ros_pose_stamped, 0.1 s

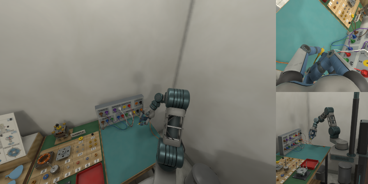R 499 -115 156, 8 58 -81, 99 -13 0, 7, tips 0 -17 158, -23 0 94, 0 9 157, 17 0 122. Base. Camera 22 126 762, 79 -35 -51, -41 -91 0
pose: {position: {x: 0.4985, y: -0.1150, z: 0.1560}, orientation: {x: -0.716, y: -0.627, z: -0.232, w: 0.202}}
gripper: {position: 0.0067}
thumb: {thumb_x: 0.0000, thumb_y: -0.0167, thumb_z: 0.1577}
index: {index_x: -0.0228, index_y: 0.0000, index_z: 0.0938}
middle: {middle_x: 0.0000, middle_y: 0.0091, middle_z: 0.1573}
ring: {ring_x: 0.0172, ring_y: 0.0000, ring_z: 0.1220}
base: {forward: 0.0000, left: 0.0000, turn_left: 0.000}

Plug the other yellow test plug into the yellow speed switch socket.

pose: {position: {x: 0.5114, y: -0.1029, z: 0.1694}, orientation: {x: -0.786, y: -0.529, z: -0.266, w: 0.179}}
gripper: {position: 0.0000}
thumb: {thumb_x: 0.0000, thumb_y: -0.0079, thumb_z: 0.1537}
index: {index_x: -0.0237, index_y: 0.0000, index_z: 0.0985}
middle: {middle_x: 0.0000, middle_y: -0.0046, middle_z: 0.1500}
ring: {ring_x: 0.0242, ring_y: 0.0000, ring_z: 0.1082}
